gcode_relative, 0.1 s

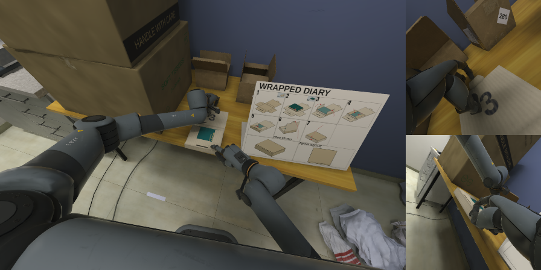R 436 -24 758, 34 31 -88, 64 61 47, 0, tips 35 77 94, 29 109 121, 6 41 64, -13 38 59. L 714 54 761, 17 -4 -98, -95 26 -18, 22, tips 17 -23 107, 27 -79 111, 6 -44 72, -13 -40 64. Base. Head 9 53. Camera 123 11 1330, 59 9 -80, 15 -99 0

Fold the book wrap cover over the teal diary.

T1 M100 (index) 0.0 0.0 0.9
T2 G91 G1 X-3.7 Y0.9 Z-0.9 A0.6 B1.8 C-0.1 S19.0
T2 M100 (middle) 0.0 -0.1 -1.1
